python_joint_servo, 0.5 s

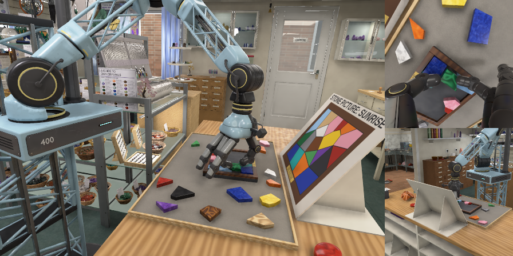R joints -66 47 -52 111 49 48 113, 607 273 44, 0 -3 -100, -59 -81 2, 31, tips 0 -29 158, 30 114 166, 0 25 160, -30 114 166. Torso joints 527. Camera 797 -408 383, -44 85 -30, 88 47 4
arm.servo_j([-1.152, 0.825, -0.911, 1.938, 0.854, 0.841, 1.970])
arm.gripper.move(0.031)
arm.move_thumb(0.000, -0.029, 0.158)
arm.move_index(0.030, 0.114, 0.166)
arm.move_middle(0.000, 0.025, 0.160)
arm.move_ring(-0.030, 0.114, 0.166)
torso.move(0.527)

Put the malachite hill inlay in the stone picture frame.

arm.servo_j([-1.140, 0.833, -0.901, 1.935, 0.861, 0.834, 1.962])
arm.gripper.move(0.016)
arm.move_thumb(0.000, -0.027, 0.157)
arm.move_index(0.030, 0.113, 0.166)
arm.move_middle(0.000, 0.023, 0.159)
